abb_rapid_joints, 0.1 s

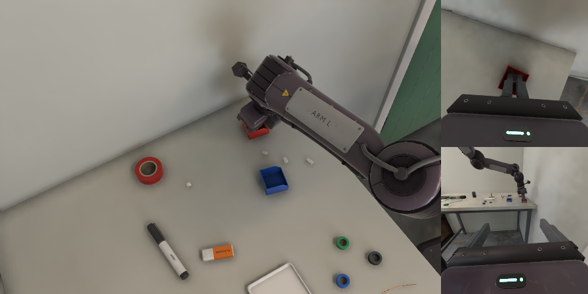R joints 61 44 -121 73 34 61 -116, 452 -83 110, -7 100 -7, 99 8 10, 110. L joints 14 52 -8 65 -58 -35 -102, 506 545 18, 29 11 -95, 38 -92 1, 7. Torso joints 801. Camera -51 748 825, 54 -11 -83, -30 -95 -7
T_ROB_R: MoveAbsJ [61.5,44.2,-121.0,72.8,34.4,60.8,-116.2], vmax, fine, tool0;
T_ROB_R: g_MoveTo 110.0;
T_ROB_L: MoveAbsJ [13.8,51.8,-7.5,64.7,-58.0,-34.8,-102.0], vmax, fine, tool0;
T_ROB_L: g_MoveTo 7.1;
Set_torso [800.7];

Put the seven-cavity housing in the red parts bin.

T_ROB_L: MoveAbsJ [13.6,51.9,-7.6,64.8,-57.8,-34.7,-102.1], vmax, fine, tool0;
T_ROB_L: g_MoveTo 22.1;
